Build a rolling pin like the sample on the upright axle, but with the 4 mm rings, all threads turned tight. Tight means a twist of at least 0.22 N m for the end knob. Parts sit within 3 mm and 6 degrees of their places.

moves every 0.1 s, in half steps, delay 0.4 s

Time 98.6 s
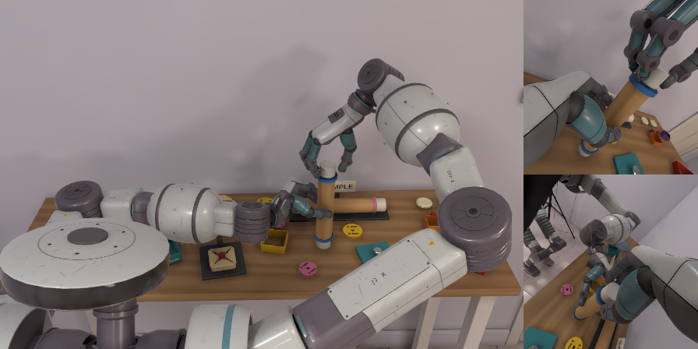C536 R539686506500600502402500481046t521524653i534591654m509591654e588649406 L537719507588546512513501401036t522471653i534415654m509414654e381703495

R500500500499490498500
hold
hold
hold
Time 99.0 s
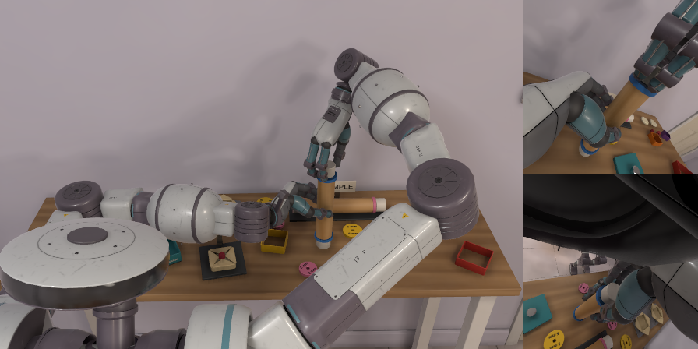C536 R539686506499600500431500428046t521524653i534591654m509591654e579645422 L537719507588546512513501401036t522471653i534415654m509414654e381703495

Rt500502500i500498500m500498500
Rt500504500i500495500m500495500
Rm500495500
Rt500503500i500495500m500495500
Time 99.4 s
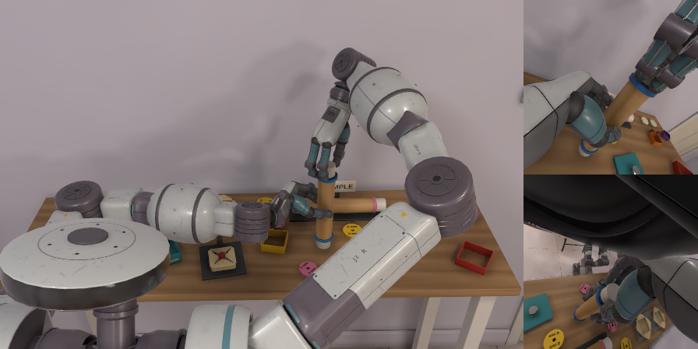C536 R539686506500600500432500426046t521524653i534591654m509591654e578645423 L537719507588546512513501401036t522471653i534415654m509414654e381703495

Rt500503500i500495500m500495500
Ri500495500m500501500
Rt500503500i500495500
Rt500501500i500499500m500498499
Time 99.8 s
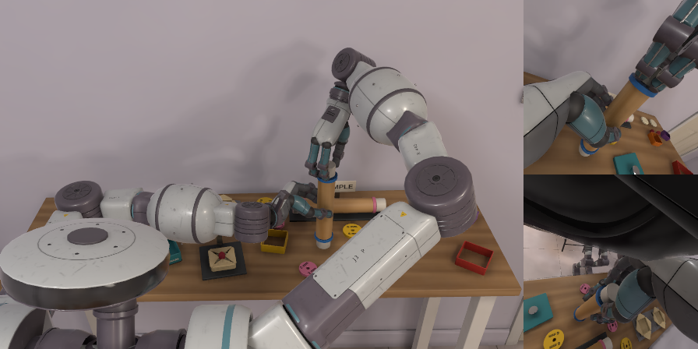C536 R539686506500600500432500427038t521528653i534587654m509586655e578645423 L537719507588546512513501401036t522471653i534415654m509414654e381703495

Rt501514497i499493498m499490497
Rt502520495i498490497m499488496
R501502502500512500500m500490497
R503500500500552500500t502521495i498489497m500489497
R503500500500590500500t502524493i498488496m500487496 Lt502463488i497520494
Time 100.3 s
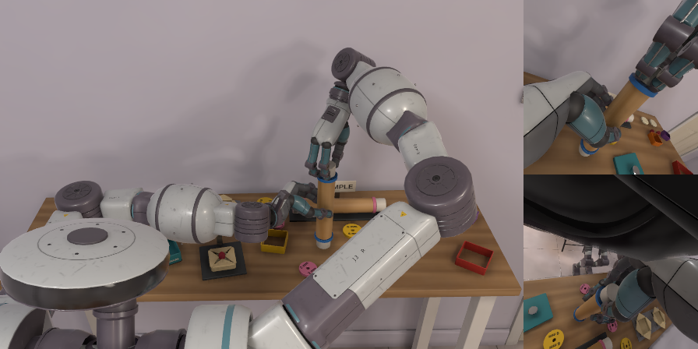C536 R539686506500600500432500427034t521530653i534583655m509585654e578645423 L537719507588546512513501401036t522471653i534415654m509414654e381703495

R506500498501610502500t503527492i498486496m499486495
R503500498501614502500t504531490i498484495m499484494
R502500499502614503500t504534488i498483494m499482493
R500500500502612503500
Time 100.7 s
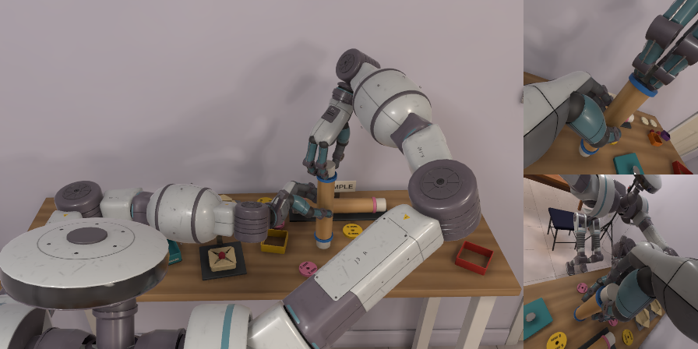C536 R539687506501600500418501443030t521532653i534581654m509584654e579645421 L537719507588546512513501401036t522471653i534415654m509414654e381703495

R502500499502606503500
R502500499501602502500t505534488
R500500500501596502500
R498500501503592500500
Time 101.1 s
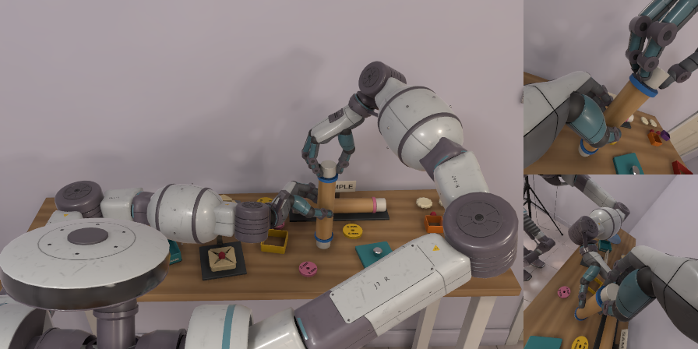C536 R539687506501600499401501516029t521533652i534581654m509583654e589650402 L537719507588546512513501401036t522471653i533415654m509414654e382703495

R498500501503590500500
R500500500503592500500
R500500500502592499500e487460475
R498500501502590499500
